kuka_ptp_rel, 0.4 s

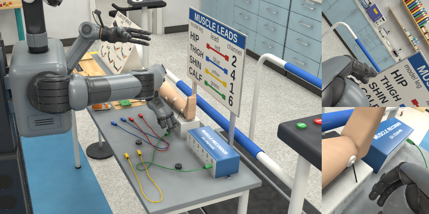R joints 88 -1 -89 55 -116 92 -31, 518 149 55, 17 19 -97, 37 -92 -11, 28, tips 17 24 124, 26 69 125, 6 69 125, -13 40 66. L joints -13 25 47 132 -98 63 -110, 441 331 390, 60 -80 -2, -78 -59 21, 96, tips 17 13 122, 29 -106 123, 6 -107 125, -18 -107 121. Torso joints 654. Base. Camera 110 -1360 941, 22 86 -46, 97 -24 0

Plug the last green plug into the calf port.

R: PTP_REL {A1 -0.78, A2 -1.58, A3 -0.57, A4 2.64, A5 -7.99, A6 1.88, A7 -7.37}
R: GRIP(28.5)
